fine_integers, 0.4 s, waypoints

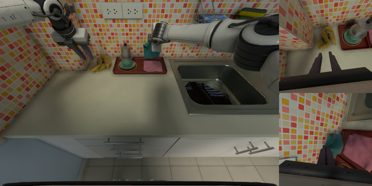R 826 -88 160, 88 0 -48, -48 0 -88, 3. L 663 287 139, 43 2 -90, 5 -100 0, 30. Base. Head 0 49. Camera 148 0 427, 66 0 -75, 0 -100 0
82650,-8778,15984,-15644,15671,-9320,257,66278,28700,13936,-30530,-813,-6850,2981,0,0,0,7,8486

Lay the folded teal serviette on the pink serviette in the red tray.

82045,-8758,13082,-15995,16023,-8984,345,66270,28699,13944,-30536,-811,-6851,2981,-2,-8,-2,7,8482
